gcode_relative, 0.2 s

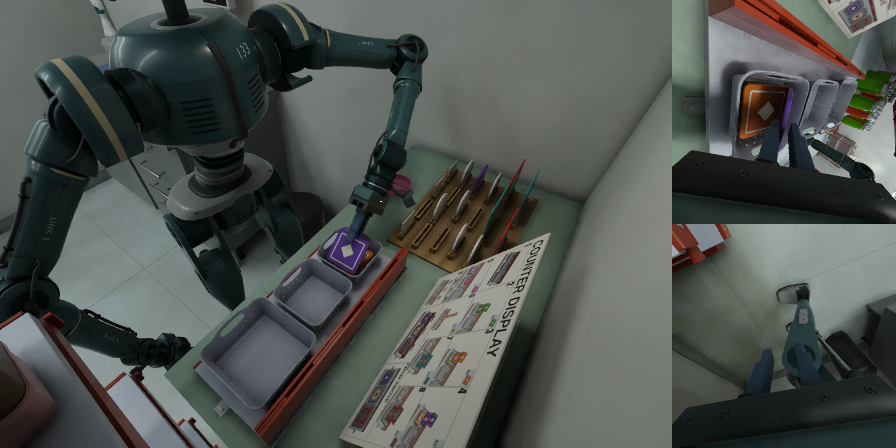R 114 -315 565, -7 41 -91, -100 2 8, 30. L 369 98 923, 6 -70 -71, 6 -71 71, 14. Base. Camera 715 -307 1509, -50 50 -71, 73 68 -3

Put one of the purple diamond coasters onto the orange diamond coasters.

T2 G91 G1 X-0.5 Y6.4 Z-1.2 A0.0 B0.0 C0.0 S19.8
